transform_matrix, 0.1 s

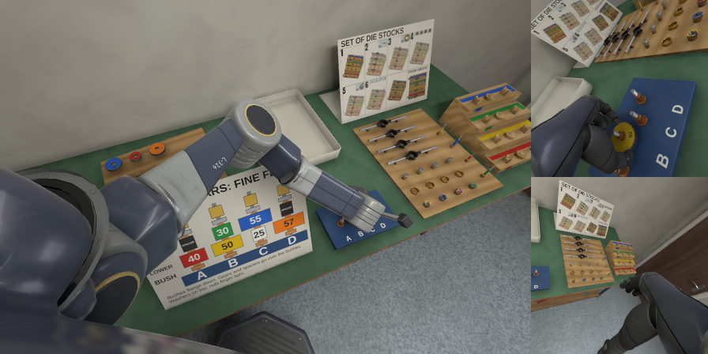R 432 -402 451, 0 0 -100, 100 0 0, 96, tips 15 -12 123, 21 106 124, 4 106 125, -13 107 122, -28 104 102. L 524 -66 36, 0 0 -100, -99 -11 0, 28, tips 14 -16 124, 15 -75 125, 7 -45 62, -10 -43 56, -22 -42 51. Base. Head 24 56. Camera 99 26 739, 52 23 -83, 40 -92 0
right matrix: 0.001 1.000 -0.002 0.432 1.000 -0.001 0.002 -0.402 0.002 -0.002 -1.000 0.451; gripper: 0.096; thumb: 0.015 -0.012 0.123; index: 0.021 0.106 0.124; middle: 0.004 0.106 0.125; ring: -0.013 0.107 0.122; little: -0.028 0.104 0.102
left matrix: 0.110 -0.994 -0.003 0.524 -0.994 -0.110 0.001 -0.066 -0.001 0.003 -1.000 0.036; gripper: 0.028; thumb: 0.014 -0.016 0.124; index: 0.015 -0.075 0.125; middle: 0.007 -0.045 0.062; ring: -0.010 -0.043 0.056; little: -0.022 -0.042 0.051
base: 0.000 0.000 0.000
head: 0.411 0.970

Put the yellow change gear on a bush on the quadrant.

right matrix: 0.001 1.000 -0.003 0.432 1.000 -0.001 0.000 -0.402 0.000 -0.003 -1.000 0.451
left matrix: 0.110 -0.994 -0.004 0.524 -0.994 -0.110 0.000 -0.065 -0.001 0.004 -1.000 0.035; gripper: 0.033; thumb: 0.014 -0.013 0.124; index: 0.015 -0.078 0.126; middle: 0.007 -0.044 0.063; ring: -0.011 -0.043 0.055
